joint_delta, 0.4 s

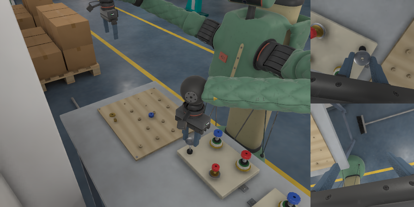R joints 125 64 -100 112 -68 104 -130, 645 -368 1091, 0 0 -100, 0 -100 0, 110. L joints 127 60 -123 120 106 -82 68, 652 316 906, 0 0 -100, 25 -97 0, 36. Torso joints 465. Camera 1048 765 1497, -40 -70 -59, -86 52 -3

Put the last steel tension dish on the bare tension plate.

R500500500500500500500500 L476505498508474518282496
